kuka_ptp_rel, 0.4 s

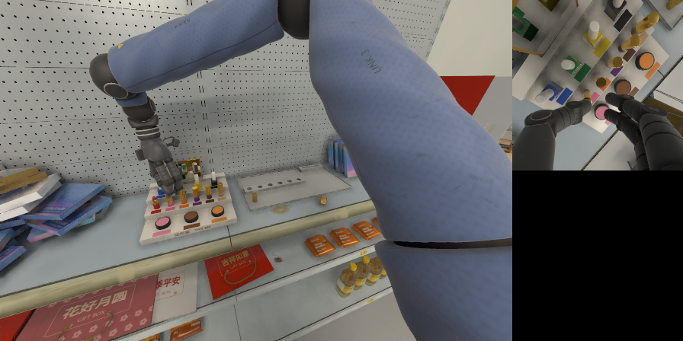R joints 133 4 -118 95 -68 45 -40, 693 104 122, -9 -7 -99, -80 -58 11, 21, tips 0 -21 175, 15 22 178, -15 22 178. Torso joints 527. Base. Head -18 28. Camera 142 -30 451, 84 -27 -47, -31 -95 0

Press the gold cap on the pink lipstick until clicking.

PTP_REL {A1 -0.15, A2 0.09, A3 -0.46, A4 0.41, A5 1.08, A6 -0.28, A7 0.63}
GRIP(25.2)
SET_thumb({thumb_x 0.0, thumb_y -1.8, thumb_z 1.7})
